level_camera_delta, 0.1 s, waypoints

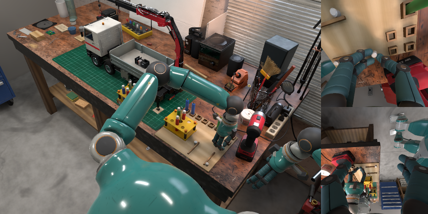R 341 746 478, -25 94 22, -67 0 -74, 110, tips 0 -64 146, 12 63 147, -12 63 147. L 268 876 689, -1 100 0, 86 1 50, 4, tips 0 12 145, 12 -12 147, -12 -6 146. Base. Camera 1735, 0 69 73, 100 0 0

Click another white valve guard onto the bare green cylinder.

R500501500500500500499t500500500i500500500m500500500 L500420510500500500496t500497499i500504499m500499500 B500500500
